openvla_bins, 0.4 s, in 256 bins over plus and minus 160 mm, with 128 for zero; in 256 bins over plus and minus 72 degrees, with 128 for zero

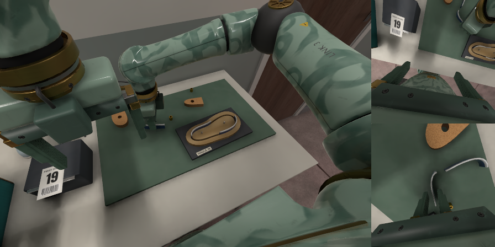R -108 -2 522, 0 62 79, -8 -79 61, 22. L -128 32 244, 0 62 79, 90 -34 27, 110. Camera 454, 0 -62 -79

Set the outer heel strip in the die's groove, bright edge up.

128 132 133 128 128 128 52 128 128 128 128 128 128 255
